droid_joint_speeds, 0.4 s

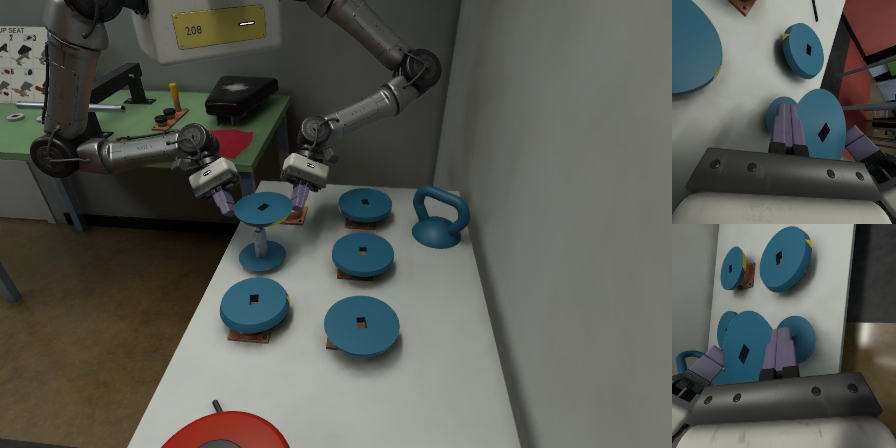R joints -16 27 -48 131 -40 -70 -84, 298 -126 136, 81 -2 -59, -37 -80 -47, 0. L joints 47 36 -102 120 -10 -48 -74, 365 10 135, 54 -60 -59, -37 -80 47, 0. Torso joints 430. Base. Camera 1061 -359 653, -67 45 -59, 56 83 0

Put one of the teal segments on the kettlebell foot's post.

[0.03, 0.05, 0.09, -0.01, 0.07, 0.01, 0.03, 1.00, 0.08, -0.12, 0.01, -0.13, 0.14, 0.08, -0.06, 1.00, 0.001, 0.000, 0.000, 0.000]
